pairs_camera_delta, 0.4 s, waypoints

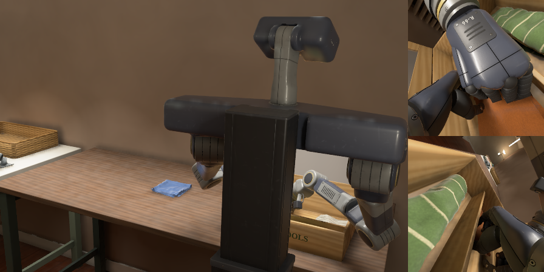R 268 302 1603, -3 82 58, -90 -28 34, 18, tips 15 24 125, 15 70 126, 7 44 74, -10 40 66, -21 39 60. L 316 288 1664, -10 90 42, -88 -27 38, 18, tips 15 -23 124, 16 -69 125, 6 -43 74, -10 -40 66, -22 -39 60. Base. Camera 1538, 2 -97 -25

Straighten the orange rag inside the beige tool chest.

R: position x=+0 y=+5 z=+1 grip=+1 thumb thumb_x=+1 thumb_y=+0 thumb_z=+0 index index_x=+0 index_y=+0 index_z=+0 middle middle_x=-1 middle_y=+0 middle_z=-1 little little_x=+0 little_y=+0 little_z=+0 | L: position x=+0 y=+2 z=+0 grip=+1 thumb thumb_x=+0 thumb_y=+0 thumb_z=+0 index index_x=-1 index_y=-1 index_z=+1 middle middle_x=+0 middle_y=+0 middle_z=+0 ring ring_x=+0 ring_y=+0 ring_z=+0 little little_x=+0 little_y=+0 little_z=+0 | base forward=+0 left=+0 turn_left=+0.0
